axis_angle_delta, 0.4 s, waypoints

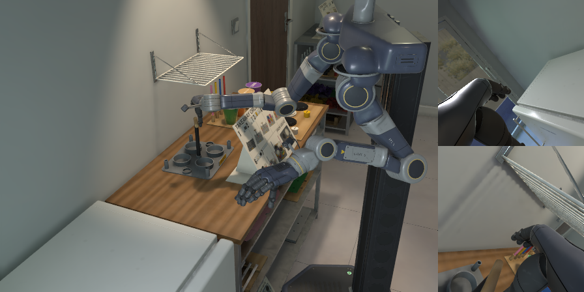R 624 -347 217, 18 -43 -88, 35 -81 47, 96, tips 16 -10 122, 21 105 124, 4 105 125, -12 106 122, -28 104 102. L 361 389 286, 43 25 -87, -75 -43 -50, 96, tips 15 12 123, 21 -106 124, 4 -106 125, -13 -107 122, -28 -104 102. Base. Camera 348 1377 1009, 9 -87 -48, -100 -8 -5

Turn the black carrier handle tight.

right position: 0.1 0.4 -0.4; rotation: 0.05 0.03 1.00 14.7; gripper: 5.7; thumb: -0.1 2.2 0.2; index: 0.0 -2.5 0.1; middle: -0.1 -2.3 0.0; ring: 0.0 -2.0 0.0; little: 0.1 -1.3 0.6
left position: 0.0 0.0 0.0
